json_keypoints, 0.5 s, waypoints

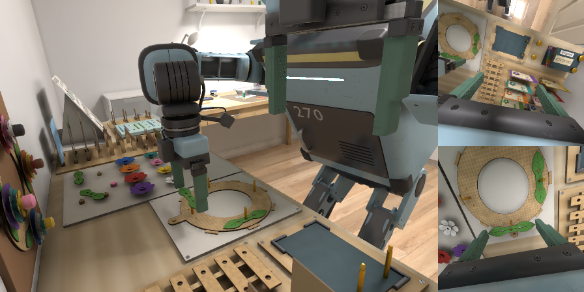R 527 7 51, 0 0 -100, 6 100 0, 99. L 489 263 240, 0 0 -100, 0 100 0, 110. Base. Camera 712 424 298, -50 -80 -33, -83 55 -7
{"right": {"points": [526.6, 7.0, 171.0, 523.1, -52.1, 50.8, 530.7, 66.7, 51.1]}, "left": {"points": [489.4, 263.1, 360.1, 489.3, 328.1, 240.1, 489.4, 198.1, 240.1]}, "base": [0.0, 0.0, 0.000]}

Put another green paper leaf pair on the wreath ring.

{"right": {"points": [524.7, 7.5, 166.0, 521.2, -50.3, 45.7, 528.7, 66.4, 46.3]}, "left": {"points": [489.4, 262.8, 360.0, 489.4, 327.8, 240.0, 489.5, 197.8, 240.0]}, "base": [-0.1, -0.2, 0.000]}
